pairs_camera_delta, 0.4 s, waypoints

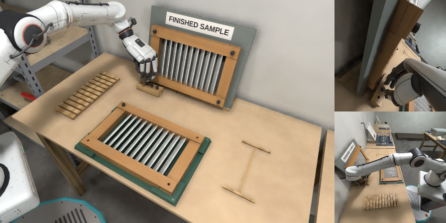R -103 -169 1077, -6 76 64, 88 34 -32, 12, tips 22 51 176, 34 84 178, 9 84 178, -14 57 93, -30 56 84. Base. Camera 736, 0 -70 -71

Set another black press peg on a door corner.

position x=+2 y=-1 z=+1 rotation rx=+0.5 ry=+0.2 rz=-0.3 grip=+3 thumb thumb_x=+0 thumb_y=-2 thumb_z=+1 index index_x=+0 index_y=+1 index_z=+0 middle middle_x=+0 middle_y=+1 middle_z=+0 ring ring_x=+0 ring_y=+0 ring_z=+1 little little_x=+0 little_y=+0 little_z=+1 | base forward=+0 left=+0 turn_left=+0.0
